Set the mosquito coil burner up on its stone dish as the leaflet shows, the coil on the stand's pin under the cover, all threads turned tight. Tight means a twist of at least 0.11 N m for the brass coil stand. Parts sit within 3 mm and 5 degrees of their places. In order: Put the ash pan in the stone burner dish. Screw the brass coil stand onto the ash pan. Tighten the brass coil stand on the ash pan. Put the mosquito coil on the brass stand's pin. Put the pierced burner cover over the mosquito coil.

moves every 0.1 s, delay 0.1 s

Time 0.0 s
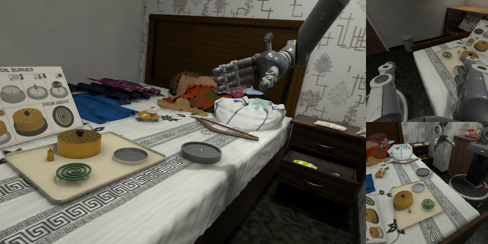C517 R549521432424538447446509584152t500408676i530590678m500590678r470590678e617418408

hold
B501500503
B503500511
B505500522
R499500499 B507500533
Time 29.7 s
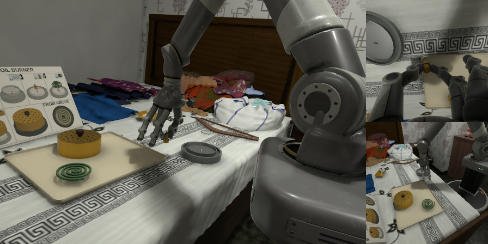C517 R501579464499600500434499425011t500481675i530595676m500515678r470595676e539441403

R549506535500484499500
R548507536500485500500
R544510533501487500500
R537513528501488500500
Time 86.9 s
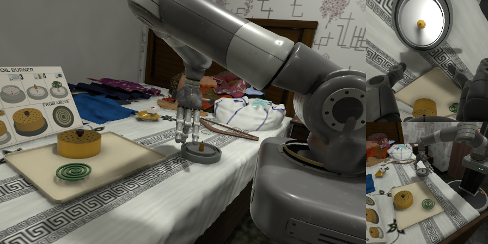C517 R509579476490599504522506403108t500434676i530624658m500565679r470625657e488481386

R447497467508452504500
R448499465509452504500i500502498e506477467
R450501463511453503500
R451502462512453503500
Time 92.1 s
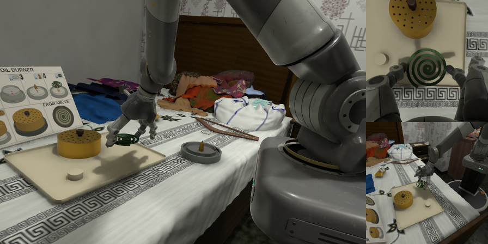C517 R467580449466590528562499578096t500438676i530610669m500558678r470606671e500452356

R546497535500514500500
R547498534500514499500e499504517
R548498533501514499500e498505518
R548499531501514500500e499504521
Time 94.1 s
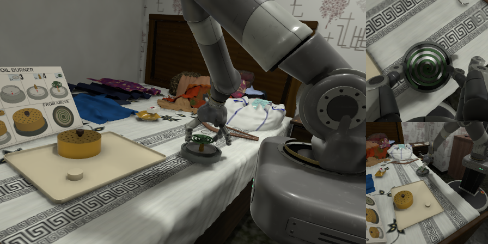C517 R535586485490590543596498527096t500438676i530610669m500558678r470606671e502461391

R500501500
R500502501
R500504501
R500506501
R500506500
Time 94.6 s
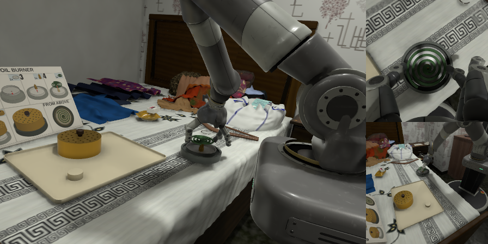C517 R535588486490590543596498527096t500438676i530610669m500558678r470606671e502462391

R500506500
R500505500
R500503500
hold
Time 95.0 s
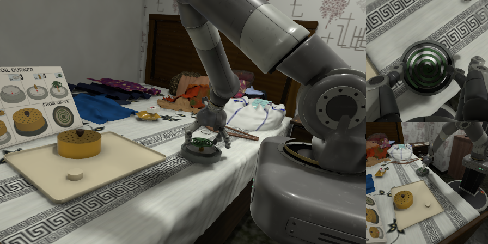C517 R534590486490590543596498527096t500438676i530610669m500558678r470606671e501464393

hold
R500500500
hold
Rt500503500i500503498m500495500
Rt500501500i500501499m500498500
R500499500t500499500i500501500m500501500
R500498500t500498500m500502500
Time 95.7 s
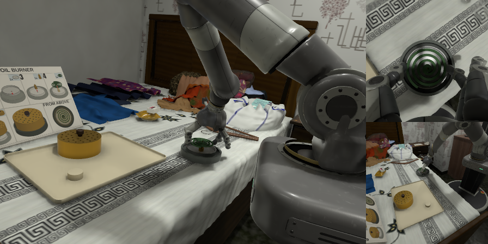C517 R535590486490590543596498527097t500438676i530611668m500558678r470606671e501464393

R500497500t500496500i500499501m500503500
R500493500t500495500m500504500
R500487500t500493500i500507495m500508500r500509494
R500484500i500508494r500514491
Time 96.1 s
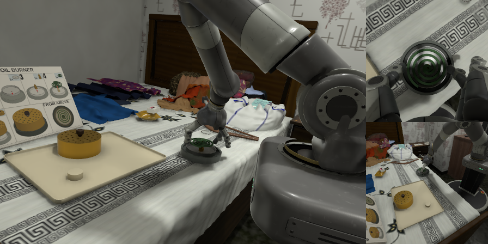C517 R535588486490590543596498527105t500434676i530610669m500562678r470606671e502462391

R500485500i500511491r500514490
R500491500r500510492
hold
Ri500505496r500503497
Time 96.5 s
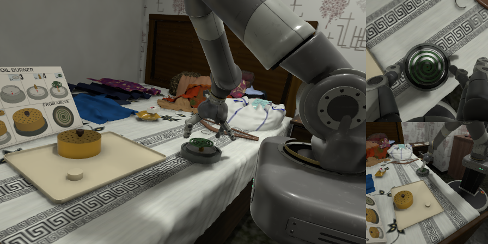C517 R535583486490590543596498527114t500430676i530619662m500568678r470621660e504459389

R500500500r500502498
R499498500t500505500i500504496m500497500
R491492500500499500500t500512500m500489500
R481485501500496500500m500489500
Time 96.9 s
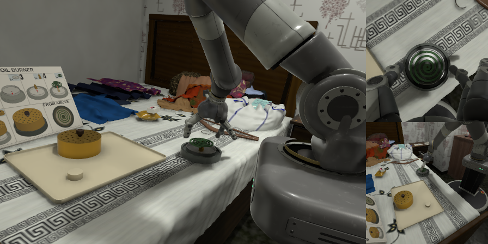C517 R534582486490590543596498527113t500431676i530623658m500567678r470624657e504458389

R465484501500492500500m500489500
R451486500501490500500t500505500m500489500
R445490498501489500500t500504500m500489500e492502481
R444491497501488500500t500506500m500488500e491504483
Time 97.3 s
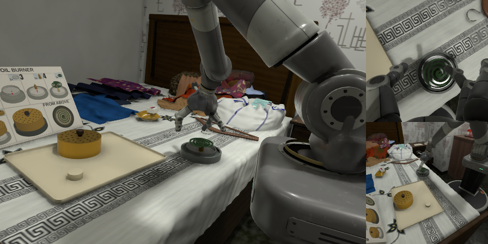C517 R520576487485590542593498537089t500441676i530624657m500553678r470624657e503455383

R444493496501488500500t500508500m500488500
R444494493501489501500t500509500m500488500
R444495491501489501500t500511500m500488500
R445495490501489501500t500511500m500494500
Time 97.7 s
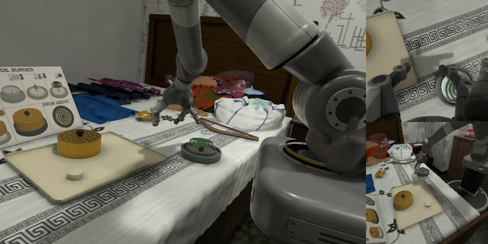C517 R494573486478589540585497552067t500449676i530624657m500539678r470624657e499457376

R445495489501489501500t500512500m500495500
R445496487501489501500t500513500e492508488
R445497485501489501500t500503499i500499501m500493499r500499501e491509489
R446497483501489501500t500509497i500495505m500483495r500495505e493508490
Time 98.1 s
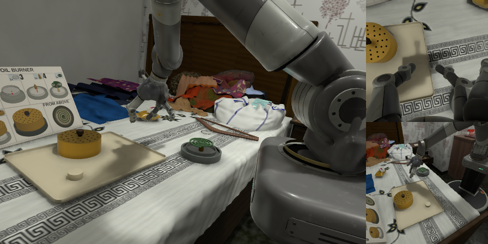C517 R470571482471588537575497566046t500462677i530624657m500531678r470624657e496460371

R447497482501489502500t500503499i500501500m500497499r500501500e493508491
R447499480501489502500t500503500m500506501
R448500479501490501500
R449501478501490501500
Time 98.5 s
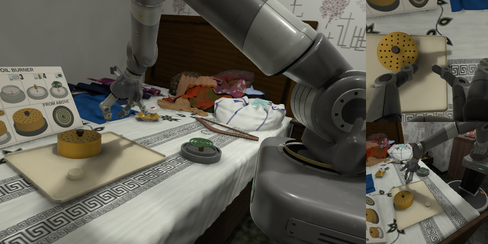C517 R445570475464587533563497578034t500467675i530623658m500525677r470624658e492465367

R451502477501490501500
R457505479501491501500
R472509486501494501500
R487511493500497501500
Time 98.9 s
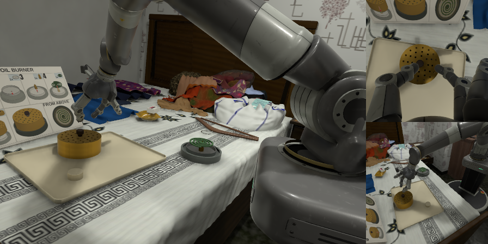C517 R423571466460587528551496586039t500468675i530623658m500530678r470624658e488470365

R496509498
R499506500
R500504500500500501500
hold
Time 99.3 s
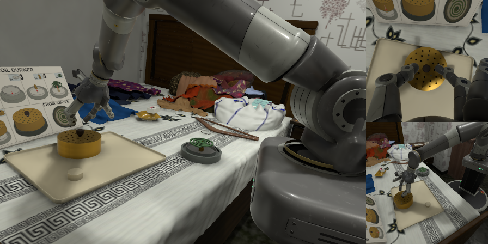C517 R419575464458587527549496587039t500468675i530623658m500530678r470624658e487473365

hold
R500500500
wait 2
R501506500
R501512500
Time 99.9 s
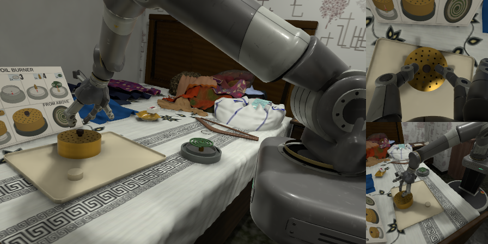C517 R419576464458586527549496587039t500468675i530623658m500530678r470624658e487472366

R500515500
R500515500e495510501
R500512500
R500508499
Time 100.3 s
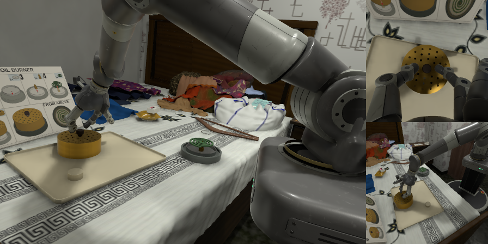C517 R420583464458587527549496587039t500468675i530623658m500530678r470624658e485476367

R500504500
R500502500
R500501500
hold
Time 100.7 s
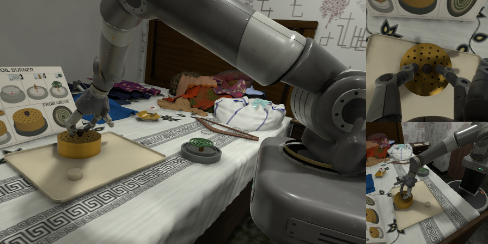C517 R419584464458586527549496587039t500468675i530623658m500530678r470624658e485477367

hold
Rt500503500m500496500
Rt500504500
Rt500504500m500496500
Rt500504500m500496500
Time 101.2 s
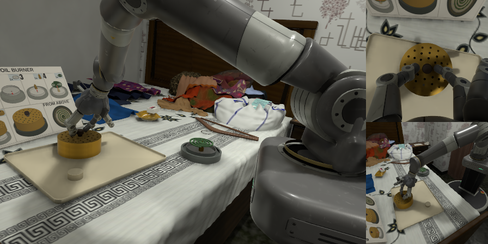C517 R419584464458586527549496587033t500470675i530623658m500527678r470624658e485477367

Rt500504500m500496500
Rt500504500m500496500
Rt500504500m500496500
Rt500504500m500496500
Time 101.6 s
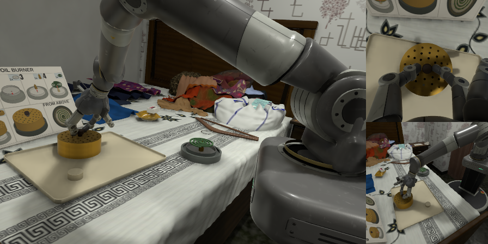C517 R419584464458586527549496587024t500475675i530623658m500522678r470624658e485477367

Rt500504500m500501500
Rt500501500i500501499m500496499r500501499
Rt500506497i500498501m500487495r500498502
R501500500t500511495i500494505m500478491r500494505
R501498500t500513495i500492506m500477491r500491507
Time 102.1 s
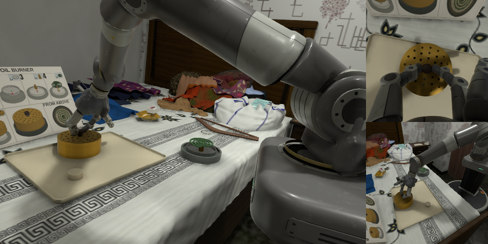C517 R419584464458586527549496587020t500477675i530620661m500520678r470622659e485477367

R502491501t500514495i500493505r500491507
R507483504500501500500i500496503r500492506
R523479512500505500500i500499501r500492505
R540480519500508500500r500492505
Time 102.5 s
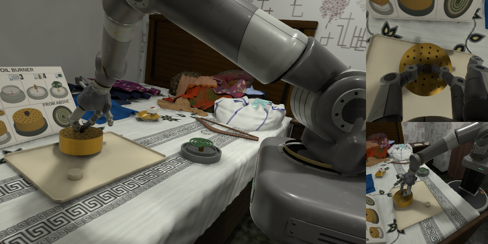C517 R422580466458586528550496586019t500477675i530608671m500520677r470612668e486475366

R550482524500510500500r500493504
R554485524500511500500r500493504
R555488522500511500500e511484503
R556488521500511499500i500499500r500495502
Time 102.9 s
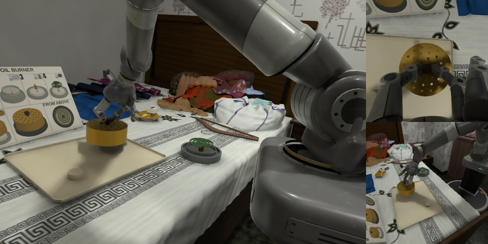C517 R445573475462586534563496578019t500477675i530609670m500520677r470602673e492465368

R557489519500511499500
R558489518500511499500i500499501r500496502
R558490516500511500500i500495503r500496502
R557491514500512500500
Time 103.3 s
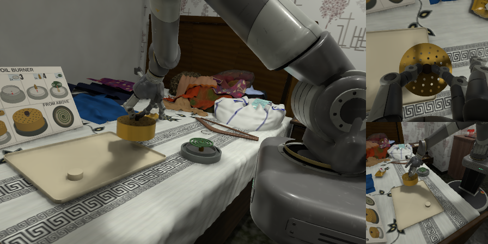C517 R471568482469586540575496566019t500477675i530608670m500520677r470597675e498458370

R559491513500512499500i500498501e509490504
R559491510500512499500i500498501e509491503
R559492508500512499500e511490504
R560492506500512499500e512490506
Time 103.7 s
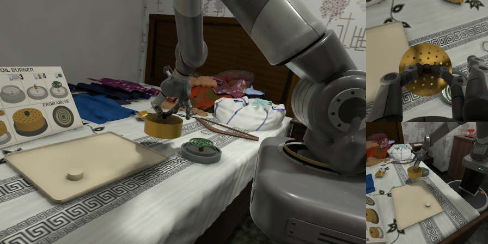C517 R498564486477586545586496551019t500477675i530603673m500520677r470595676e503452372

R560494505500512500500e511490506
R559495503500512500500i500498501
R554498501500512499500
R546501499500510499500
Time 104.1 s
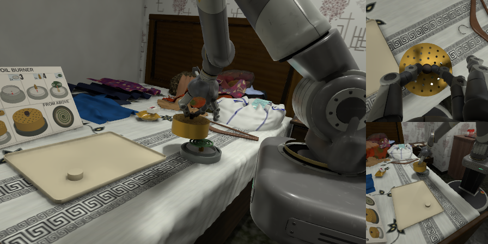C517 R524562487485586549594496535019t500477675i530601674m500520677r470595676e509447375

R529507499500506499500
R513510500500503500500
R502509500
R501506499
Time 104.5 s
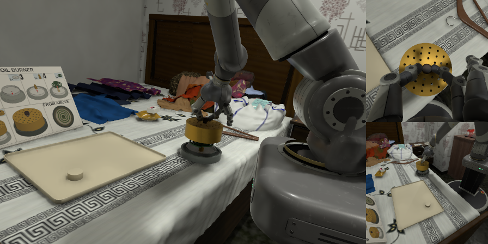C517 R535565486489586550596496527019t500477675i530601674m500520677r470595676e511447378

R500503499
hold
R499500500
hold
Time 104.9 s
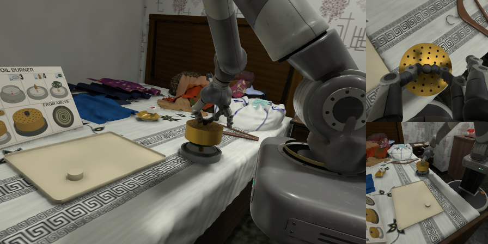C517 R535567486490586550596496527019t500477675i530600674m500520677r470595676e510448379

hold
hold
R501503500
R501508500502500500500
R501513499504500501500
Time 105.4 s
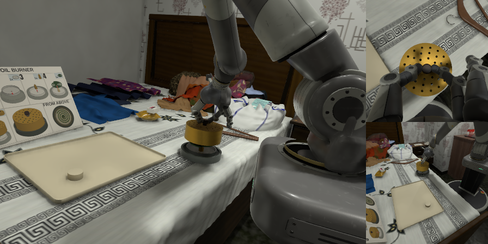C517 R535567486490586550596496527019t500477675i530600674m500520677r470595676e510448380

R502517498505500501500
R502517498504500501500
R501514498503500501500
R500510499
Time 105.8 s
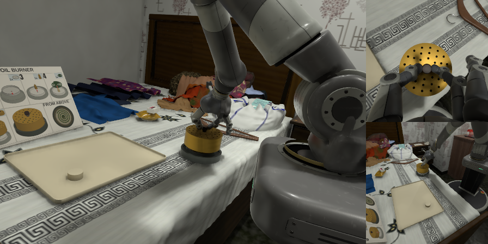C517 R536575486489583555596495527019t500477675i530600674m500520677r470595676e504455382

R500507499
R501503498
R501500497
R501499497
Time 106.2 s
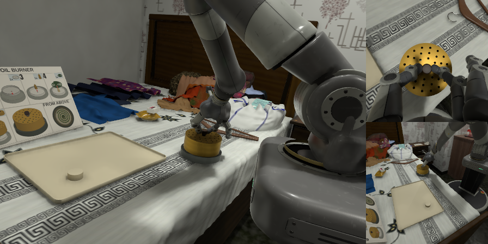C517 R536578485488582556596495527019t500477675i530600674m500520677r470595676e502457383

R500500498499500500500
R499501500497500499500
R499502503495500499500
R499503505495500498500
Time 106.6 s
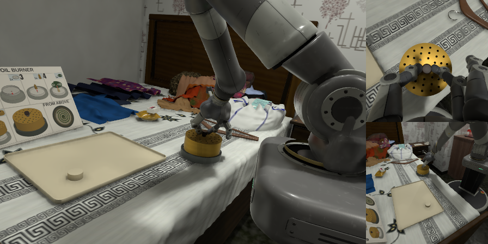C517 R536578484489583554596495527019t500477675i530600674m500520677r470595676e503457383

R499504505496500498500
R499503502
R500503501499500500500
hold
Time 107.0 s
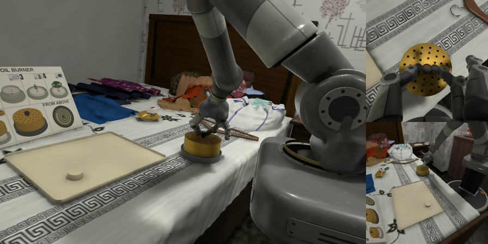C517 R535580486490586549596495527019t500477675i530600674m500520677r470595676e505456387

R500501500
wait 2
Rt500507498m500489496
R500499500t500499500m500499500
R500498500t500498500m500501500
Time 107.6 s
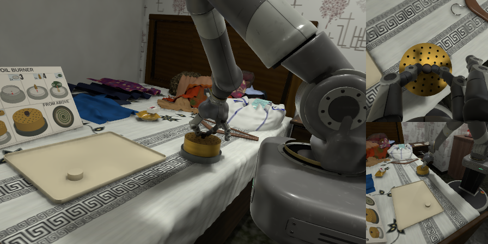C517 R535581486490587549596496527020t500477675i530600674m500520678r470595676e505457387

R500496500t500497500m500502500
R500492500t500497500m500503500
R500486499t500492500i500507496m500509500r500508496
R501476497t500484500i500514491m500517500r500517491
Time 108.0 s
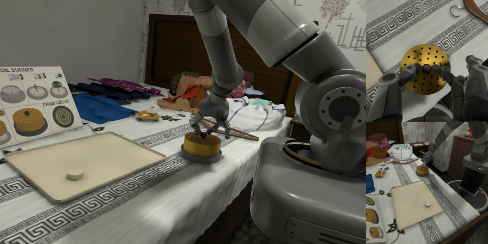C517 R535578486490587549596496527027t500473675i530601674m500523678r470595676e506455386

R502467494t500477500i500518487m500523500r500520488
R503461490t500480500m500520500r500516489
R505460486i500511492r500512490
R505465486i500507495m500506500r500509493
